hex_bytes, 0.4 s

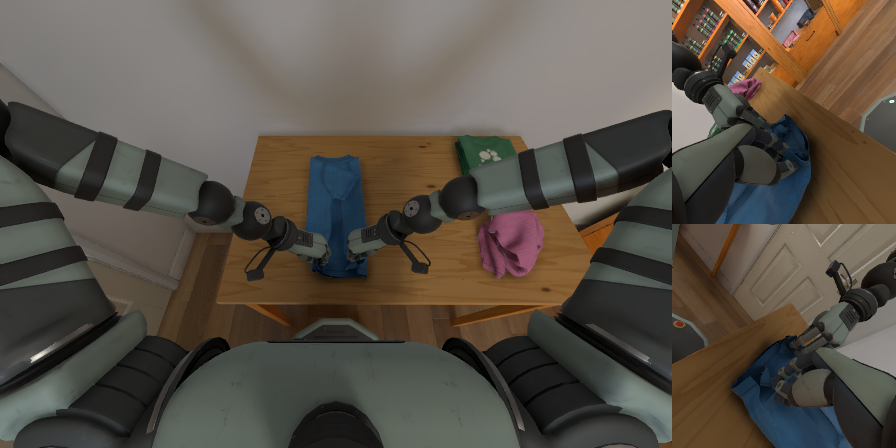R 58 517 202, -1 100 0, -100 -1 -1, 0, tips 14 45 101, 18 52 105, 4 35 103, -10 41 102. L -53 518 192, 0 100 0, -100 0 -3, 0, tips 13 -40 103, 18 -53 105, 3 -50 105, -11 -47 103. Base. Head 0 60. Camera 563, 0 87 50, 100 0 0

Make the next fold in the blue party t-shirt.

7E58017D6800800800FFF8008008008008008007FA8158048008008007E77FE7CD800800800FFF80080080080080080080780F7FC800800800800800800800800
